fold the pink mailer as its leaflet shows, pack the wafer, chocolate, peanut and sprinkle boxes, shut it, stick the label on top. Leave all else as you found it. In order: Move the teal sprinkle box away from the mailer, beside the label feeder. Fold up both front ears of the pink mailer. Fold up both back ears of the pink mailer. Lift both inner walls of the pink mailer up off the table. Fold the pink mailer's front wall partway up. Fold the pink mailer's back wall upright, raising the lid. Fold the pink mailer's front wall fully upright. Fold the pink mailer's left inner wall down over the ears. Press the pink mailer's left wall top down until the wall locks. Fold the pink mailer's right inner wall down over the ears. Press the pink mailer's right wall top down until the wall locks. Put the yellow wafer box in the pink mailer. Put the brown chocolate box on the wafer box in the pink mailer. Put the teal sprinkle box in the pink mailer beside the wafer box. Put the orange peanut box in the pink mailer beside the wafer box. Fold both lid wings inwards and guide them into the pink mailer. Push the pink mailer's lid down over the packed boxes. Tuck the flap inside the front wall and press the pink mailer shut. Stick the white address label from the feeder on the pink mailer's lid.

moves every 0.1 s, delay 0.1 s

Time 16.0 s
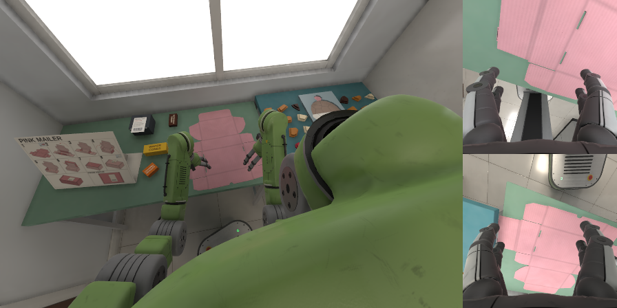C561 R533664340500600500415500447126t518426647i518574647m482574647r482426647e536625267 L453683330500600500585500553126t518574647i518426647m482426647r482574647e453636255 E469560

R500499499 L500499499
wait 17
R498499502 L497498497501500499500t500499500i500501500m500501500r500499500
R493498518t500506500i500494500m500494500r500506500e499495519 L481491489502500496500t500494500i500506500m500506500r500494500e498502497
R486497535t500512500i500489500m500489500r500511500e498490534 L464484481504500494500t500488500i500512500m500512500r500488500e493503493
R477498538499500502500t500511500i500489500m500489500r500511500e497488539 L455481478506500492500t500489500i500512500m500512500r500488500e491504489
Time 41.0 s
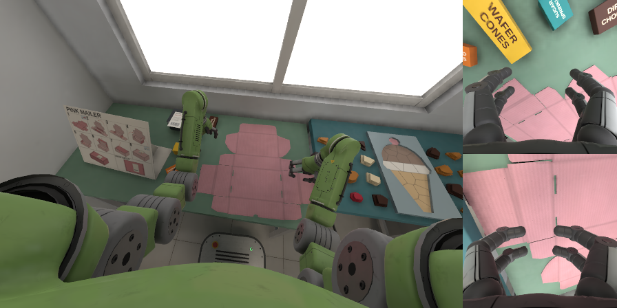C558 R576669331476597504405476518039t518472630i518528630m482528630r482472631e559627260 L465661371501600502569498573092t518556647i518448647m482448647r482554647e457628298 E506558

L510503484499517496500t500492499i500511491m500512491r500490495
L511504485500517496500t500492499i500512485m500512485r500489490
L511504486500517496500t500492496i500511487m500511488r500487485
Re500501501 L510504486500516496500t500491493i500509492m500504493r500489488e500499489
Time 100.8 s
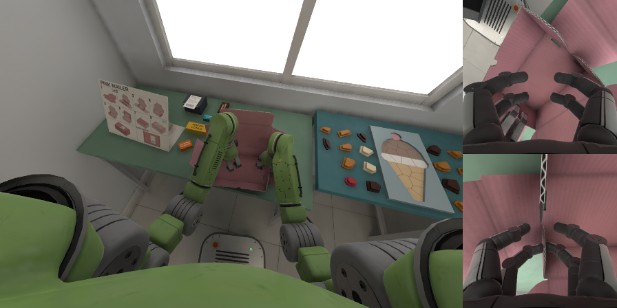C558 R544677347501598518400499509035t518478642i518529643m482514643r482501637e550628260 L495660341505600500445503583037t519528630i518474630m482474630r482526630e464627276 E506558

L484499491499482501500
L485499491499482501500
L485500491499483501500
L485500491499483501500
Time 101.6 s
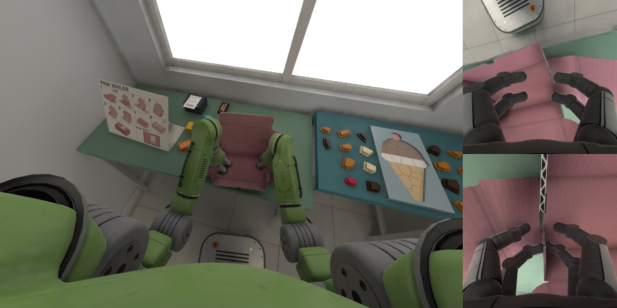C558 R544678347501598518400499509035t518478642i518529643m482514643r482501637e550629260 L481659333505600500410504543039t519527631i518473631m482473631r482528631e458625266 E506558

L487502492499483501500
L491509494499485502500e497503492
L496517497500487502500e498505492
Re500500502 L500523498500489502500e499510494
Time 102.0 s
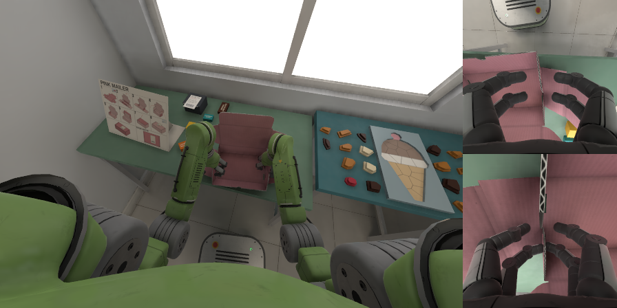C558 R544678347501598518400499509035t518478642i518529643m482514643r482501637e550629260 L476661330503600500402503520039t519527631i518473631m482473631r482528631e456625262 E506558

Re500498502 L501523499500491502500e500511497
L501515500500494502500e500506497
Le500501498
hold
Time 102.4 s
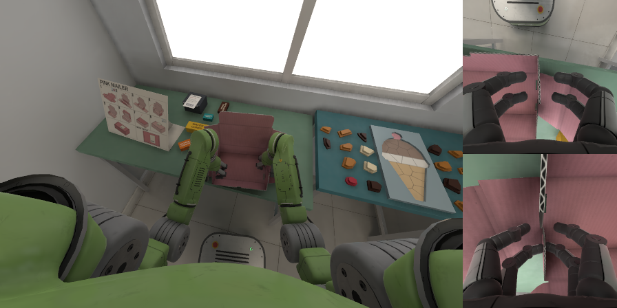C558 R544677347501598518400499509035t518478642i518529643m482514642r482501637e550628260 L476668330500600500400500508039t519527631i518473631m482473631r482528631e456628260 E506558

hold
hold
hold
L501500500
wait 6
Lm500506503r500494503
hold
Lm500506503r500494503
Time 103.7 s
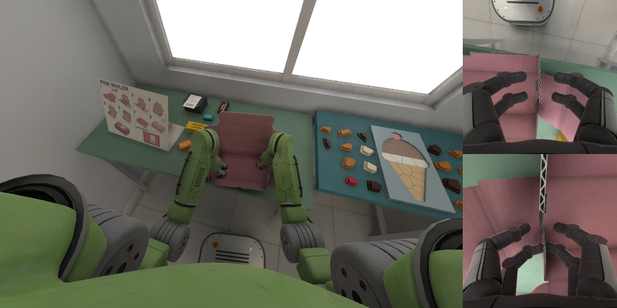C558 R544677347501598518400499509035t518478642i518529643m482514642r482501637e550628260 L477668330500600500400500508039t519527631i518473631m482473631r482527631e456628260 E506558

Lm500506503r500494503
Lm500506503r500494503
Lm500506502r500494502
Lm500506502r500494502
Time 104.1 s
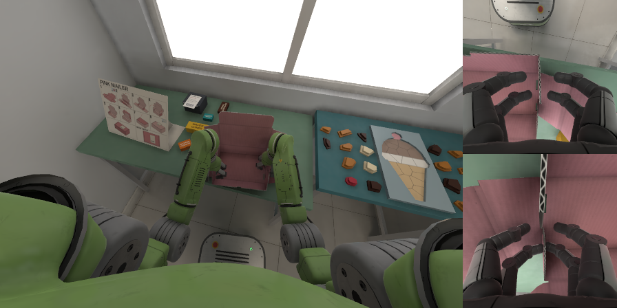C558 R544677347501598518400499509035t518478642i518529643m482514642r482501637e550628260 L477668330500600500400500508038t519527631i518473631m482481636r482520636e456628260 E506558

Lm500506502r500494502
Lm500507502r500493502
Lm500507502r500493502
Lm500507501r500493501
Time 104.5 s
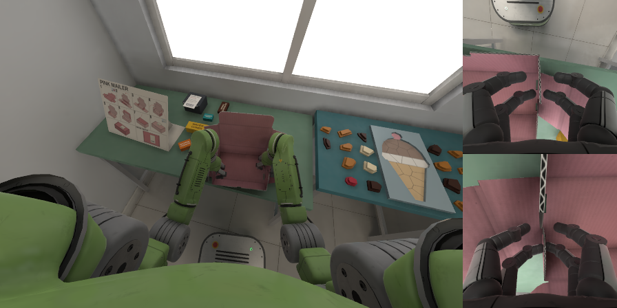C558 R544677347501598518400499509035t518478642i518529643m482514642r482501637e550628260 L477668330500600500400500508038t519527631i518473631m482487638r482513638e456628260 E506558

Lm500508500r500493500
L500500500m500509499r500492499
L501501506m500509499r500492500
L502503513m500510498r500491499
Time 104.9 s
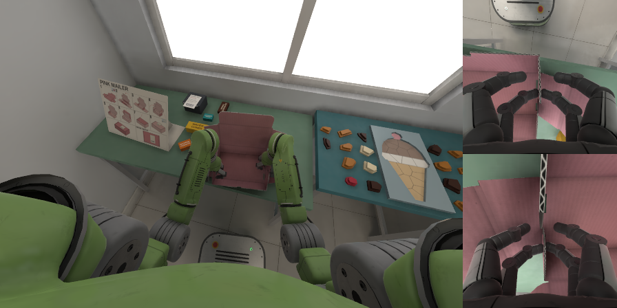C558 R544677347501598518400499509035t518478642i518529643m482514643r482501637e550628260 L477668330500600500400500508038t519527631i518473631m482493641r482508640e456628260 E506558

L503506516m500510497r500490498
L502508517r500490496
L502509516m500509496
L502510515
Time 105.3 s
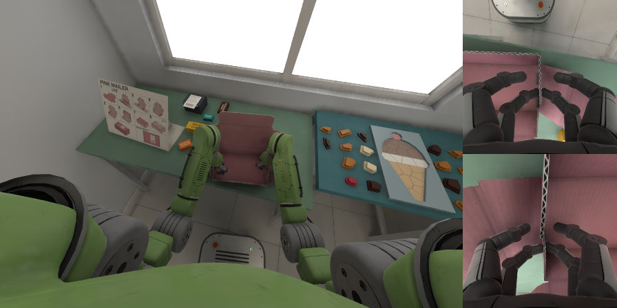C558 R544677347501598518400499509035t518478642i518529643m482514643r482501637e550628260 L478670337500600500400500508038t519527631i518473631m482494642r482508643e457628266 E506558

L502511513
L501510511
L501509507
L501509504
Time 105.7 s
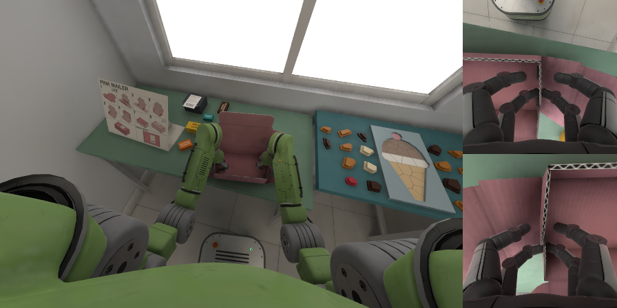C558 R544677347501598518400499509035t518478642i518529643m482514643r482501637e550628260 L478674343500600499400500508038t519527631i518473631m482494642r482508643e459630271 E506558

L500506502
L500503500
hold
hold
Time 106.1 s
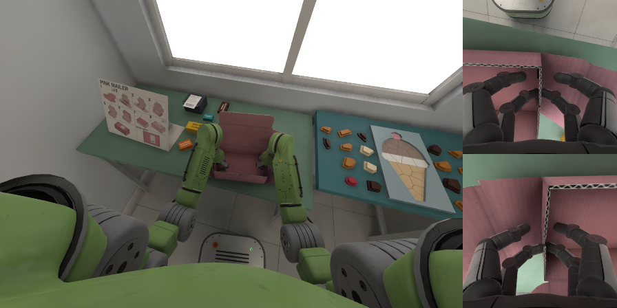C558 R544677347501598519400499509035t518478642i518529643m482514643r482501637e550628260 L479676344500600500400500508038t519527631i518473631m482494642r482508643e459630272 E506558

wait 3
Rt500508504i500494502r500509497
Rt500513501i500490500r500508498
Rt500515499i500490499r500508498
Rt500519495i500488498r500509498
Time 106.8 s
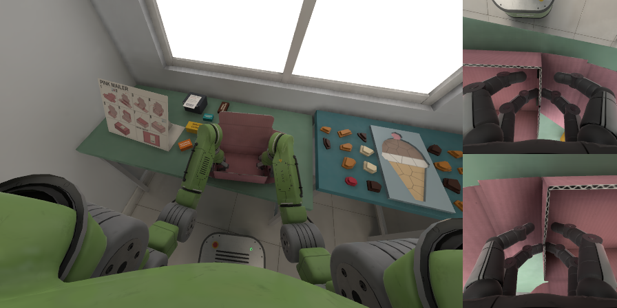C558 R544677347501598518400499509020t518487644i518523644m482513642r482500639e550628260 L479676344500600500400500508038t519527631i518473631m482494642r482508643e459630272 E506558

Rt500516495i500489498r500510497
Rt500511496i500490498r500511494
Rt500511495i500489498r500513492
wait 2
Rt500506495r500510493 Lm500505498r500495498
